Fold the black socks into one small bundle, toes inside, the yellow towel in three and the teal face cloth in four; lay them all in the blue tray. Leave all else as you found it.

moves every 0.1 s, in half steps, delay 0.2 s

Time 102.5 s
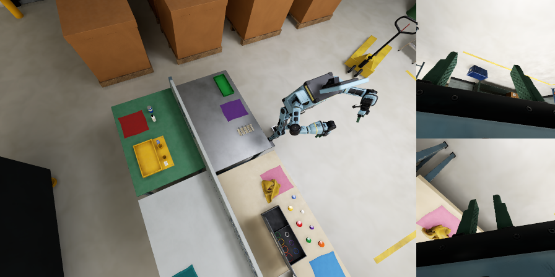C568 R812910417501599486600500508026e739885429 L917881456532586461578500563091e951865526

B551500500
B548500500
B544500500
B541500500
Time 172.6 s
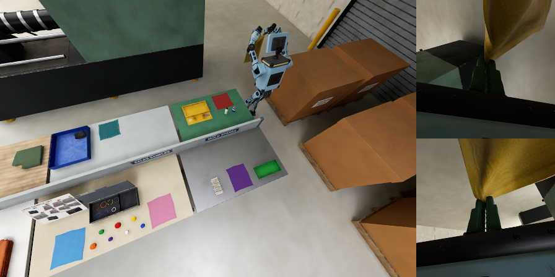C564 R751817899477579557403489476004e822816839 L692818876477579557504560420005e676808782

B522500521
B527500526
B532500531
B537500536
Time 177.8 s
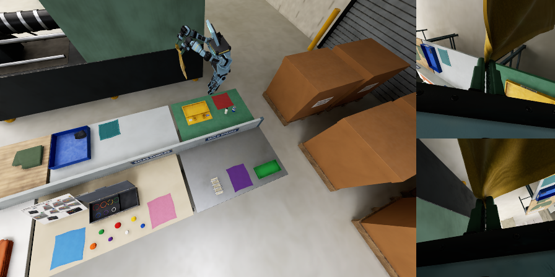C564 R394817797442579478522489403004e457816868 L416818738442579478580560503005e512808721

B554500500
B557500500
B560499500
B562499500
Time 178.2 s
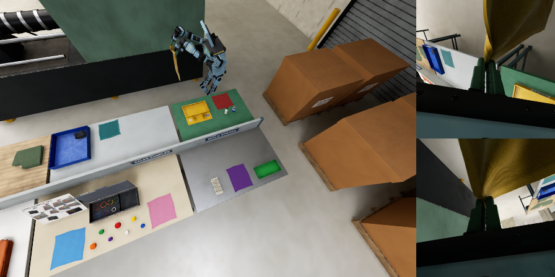C564 R373817789442579478522489403004e437816860 L395818730442579478580560503005e492808713

B565500500
B567500500
B569500500
B571499500
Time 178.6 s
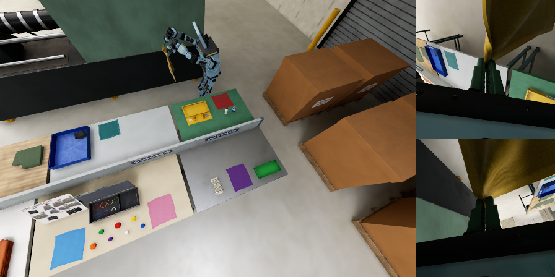C564 R347817780442579478522489403004e411816850 L369818721442579478580560503005e466808703

B572499499
B573500499
B574500500
B575500500
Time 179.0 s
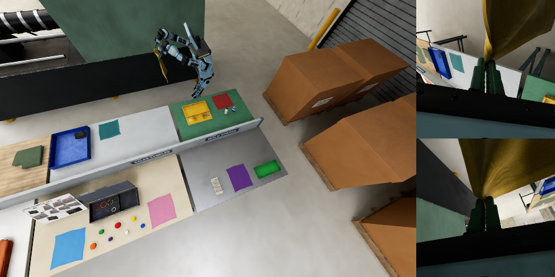C564 R317818769442579478522489403004e382816840 L339819710442579478580560503005e437808693

B575500500
B574499500
B574499500
B573500500
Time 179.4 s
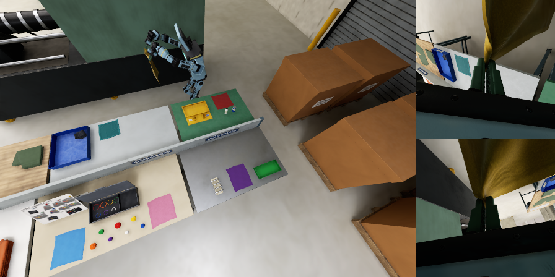C564 R286818757442579478522489403004e352816828 L309819698442579479580560503005e407808681

B572500500
B571500500
B569499500
B567499500
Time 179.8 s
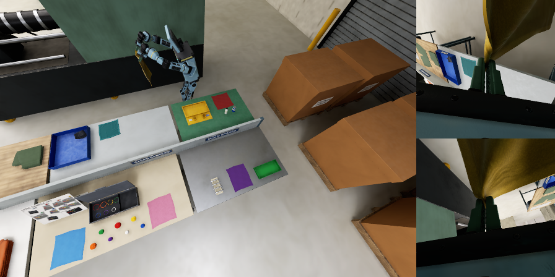C564 R260818747442579478522489403004e322816817 L282819688442579478580560503005e377808670

B565500500
B562500500
B559500500
B556500500
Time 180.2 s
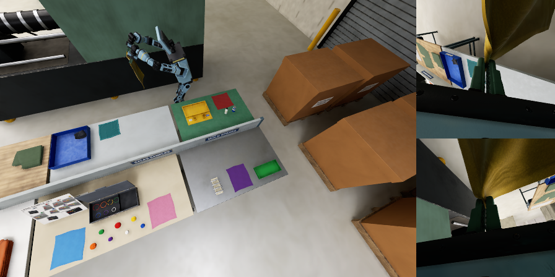C564 R229818736442579478522489403004e294816806 L251819677442579478580560503005e349808659

B553500500
B550499500
B546499500
B542500500
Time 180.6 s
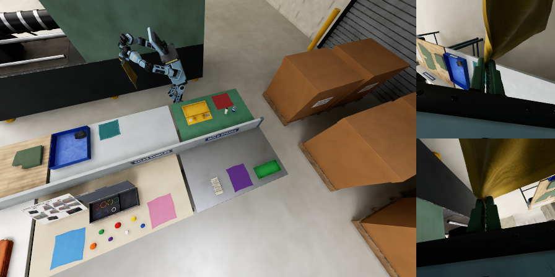C564 R206818727442579478522489403004e271816797 L229819668442579479580559503005e325808650

B538500500
B534500500
B529500500
B525500499
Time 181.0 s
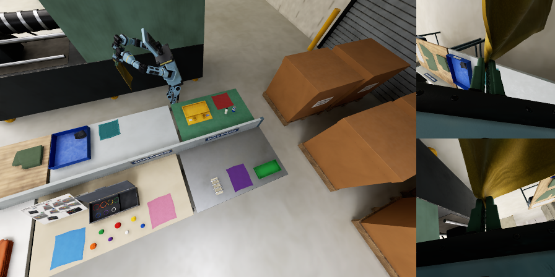C564 R189818721442579478522489403004e253816791 L212819661442579479580559503005e308808644

B521500499
B516500500
B511500501
B506500500
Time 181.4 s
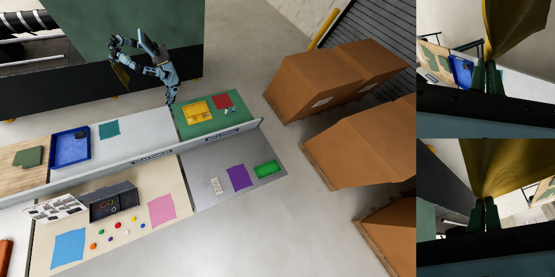C564 R180818717442579479521489403004e242816787 L202819658442579479580559502005e297808640

hold
B503500500
B508500500
B514500500
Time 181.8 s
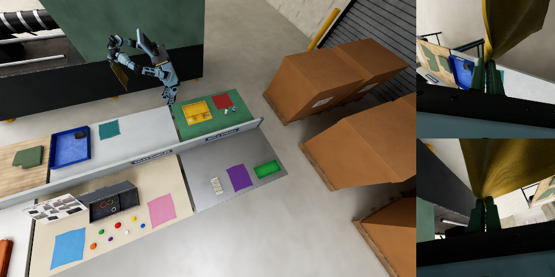C564 R178818717442579479521489403004e239816786 L200819657442579479580560503005e294808639

B519500500
B523499500
B527499500
B532500500
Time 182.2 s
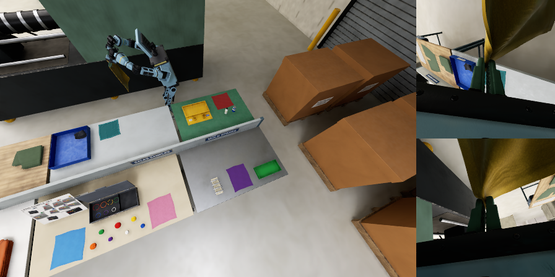C564 R173818715442579478522489403004e234816784 L195819655442579479580560502005e289808637

B536500500
B540500499
B545500499
B549500500
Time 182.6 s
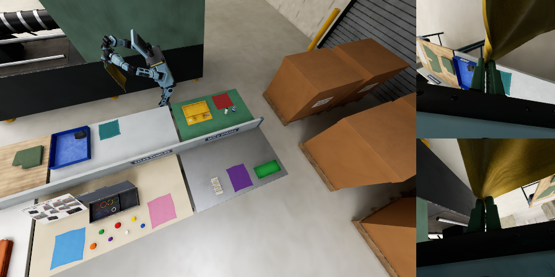C564 R161817710442579478521489403004e222816779 L183818651442579478580560502005e276808632

B552500500
B555500500
B558499499
B561499499
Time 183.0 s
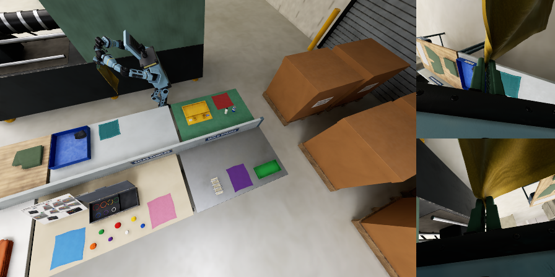C564 R138817702442579479521489403004e202816772 L160818643442579479580560502005e257808625

B564500500
B566500500
B568500499
B570500499
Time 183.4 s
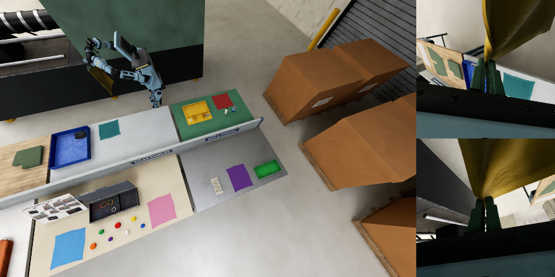C564 R112817693442579479521489403004e177816763 L134818634442579479580560502005e231808616

B572499500
B573499500
B574500499
B574500499
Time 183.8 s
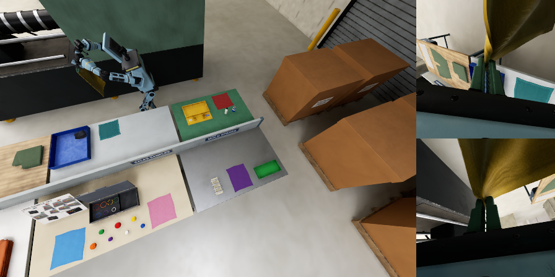C564 R083817682442579479521489403004e149816753 L105818623442579479580560502005e203808605

B574500500
B574499500
B574499499
B574500499
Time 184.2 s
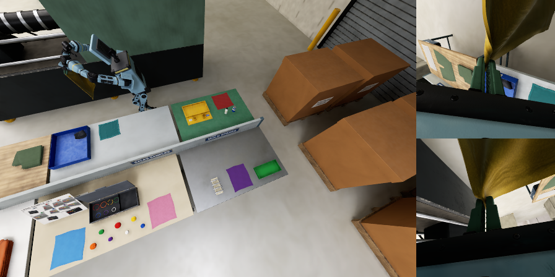C564 R052818671442579479521489403004e118816742 L074819612442579479580560502005e172808594

B573500500
B571500500
B569499499
B567499499
